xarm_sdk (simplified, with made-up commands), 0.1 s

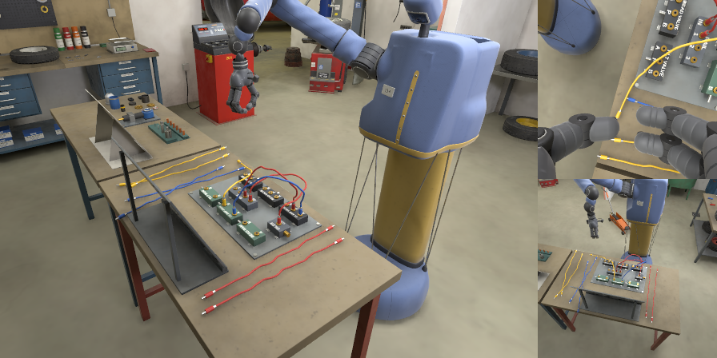R 687 -358 292, -6 7 -100, 98 20 -4, 16, tips 0 -20 158, 15 18 160, -15 19 160. Base. Camera 1507 855 830, -53 -68 -51, -79 61 1
arm.set_servo_cartesian([686.8, -357.9, 291.6, -177.6, -4.6, 101.4])
arm.set_gripper_position(89)
arm.move_thumb(0.0, -20.0, 158.4)
arm.move_index(15.2, 18.3, 160.1)
arm.move_middle(-15.2, 18.6, 160.0)
base.move(0.0, 0.0, 0.0)

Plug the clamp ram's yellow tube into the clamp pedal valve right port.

arm.set_servo_cartesian([682.1, -398.6, 253.0, -178.6, -1.8, 88.2])
arm.set_gripper_position(90)
arm.move_thumb(0.0, -20.3, 159.0)
arm.move_index(15.2, 18.5, 159.9)
arm.move_middle(-15.2, 18.9, 160.4)
base.move(-0.1, 0.0, 0.0)
